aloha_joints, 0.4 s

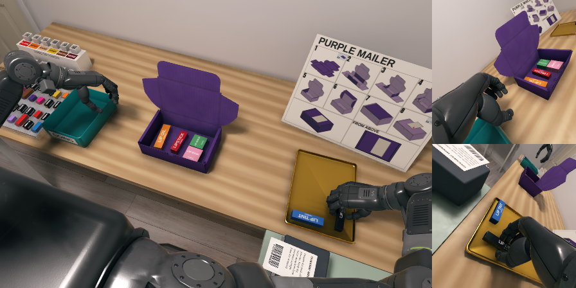R joints 44 66 -56 54 117 -83 -111, 386 -509 20, 0 0 -100, 5 100 0, 25, tips 15 26 125, 21 67 125, 4 67 125, -13 68 122, -28 70 110. L joints 14 41 -4 116 66 -75 -2, 428 232 144, 0 -28 -96, -86 49 -14, 36, tips 15 -21 124, 21 -72 125, 4 -72 125, -12 -73 122, -28 -75 109. Torso joints 334. Base. Camera 9 -253 754, 54 18 -83, 33 -94 2
[0.242, 0.722, -0.063, 2.019, 1.150, -1.308, -0.030, 0.38, 0.015, -0.021, 0.124, 0.021, -0.072, 0.125, 0.004, -0.072, 0.125, -0.012, -0.073, 0.122, -0.028, -0.075, 0.109, 0.767, 1.144, -0.971, 0.936, 2.046, -1.453, -1.945, 0.27, 0.015, 0.026, 0.125, 0.021, 0.067, 0.125, 0.004, 0.067, 0.125, -0.013, 0.068, 0.122, -0.028, 0.070, 0.110, 0.334, 0.000, 0.000, 0.000]

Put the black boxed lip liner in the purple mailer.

[0.243, 0.722, -0.064, 2.018, 1.150, -1.309, -0.030, 0.38, 0.015, -0.021, 0.124, 0.021, -0.073, 0.125, 0.004, -0.073, 0.125, -0.012, -0.073, 0.122, -0.027, -0.075, 0.109, 0.767, 1.144, -0.971, 0.937, 2.046, -1.453, -1.944, 0.00, 0.015, 0.034, 0.124, 0.021, 0.059, 0.125, 0.004, 0.060, 0.125, -0.013, 0.057, 0.122, -0.028, 0.059, 0.109, 0.334, 0.000, 0.000, 0.000]
